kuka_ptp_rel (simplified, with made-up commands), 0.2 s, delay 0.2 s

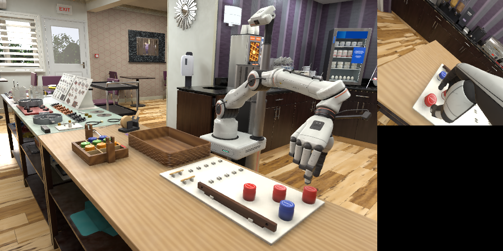R joints -67 50 47 -60 85 50, 466 674 888, -1 -2 -100, 100 1 -1, 32, tips 21 29 177, 22 103 178, 9 62 106, -14 57 93, -30 55 85. Torso joints 374. Base. Camera 1314 939 1248, -68 -69 -25, -72 70 3

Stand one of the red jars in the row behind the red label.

PTP_REL {A1 0.02, A2 -0.04, A3 0.26, A4 0.17, A5 -0.31, A6 -0.09}
GRIP(31.5)
